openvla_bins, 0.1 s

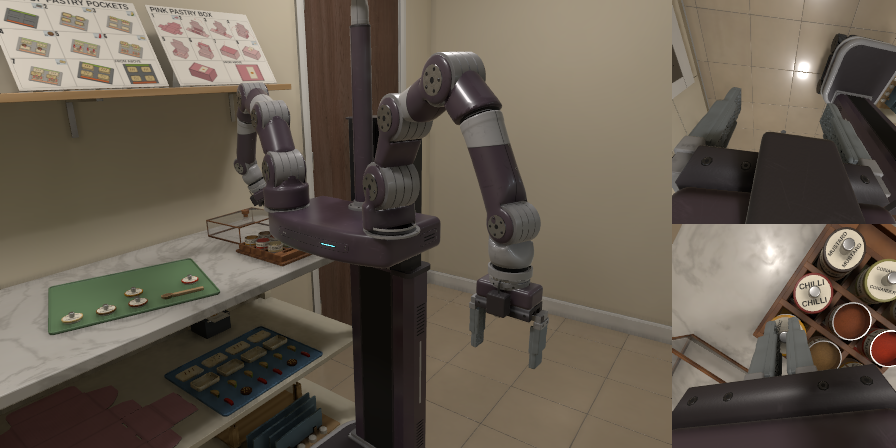R -213 -20 1738, 46 85 26, 6 26 -96, 12. L 291 213 828, 4 96 27, -71 -17 69, 94. Base. Camera 542, -4 -96 -27

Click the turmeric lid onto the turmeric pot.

128 132 129 128 128 128 1 128 128 128 128 128 128 255 128 128 128
